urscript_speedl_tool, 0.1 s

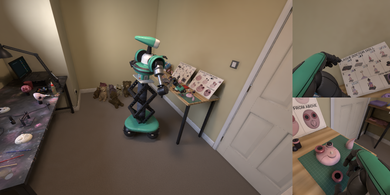R 529 726 1457, 34 87 36, 71 1 -70, 30, tips 16 16 107, 16 78 108, 6 43 74, -9 40 66, -21 39 59. L 328 465 2017, 67 74 7, -65 63 -42, 96, tips 15 12 123, 21 -106 124, 4 -106 125, -13 -107 122, -28 -104 102. Base. Camera 782, 3 50 86, 100 -6 0

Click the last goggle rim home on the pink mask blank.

speedl(in_tool([-0.026, 0.050, 0.129, 0.00, 0.00, 0.00]), a=5) # right
rq_move(176) # right
set_thumb([0.000, 0.000, 0.000]) # right
set_index([0.000, 0.000, 0.000]) # right
set_middle([0.000, 0.000, 0.000]) # right
set_ring([0.000, 0.000, 0.000]) # right
set_little([0.000, 0.000, 0.000]) # right
speedl(in_tool([0.000, 0.000, 0.000, 0.00, 0.00, 0.00]), a=5) # left
rq_move(0) # left
set_thumb([0.000, 0.000, 0.000]) # left
set_index([0.000, 0.000, 0.000]) # left
set_middle([0.000, 0.000, 0.000]) # left
set_ring([0.000, 0.000, 0.000]) # left
set_little([0.000, 0.000, 0.000]) # left
set_base([0.000, 0.000, 0.00])
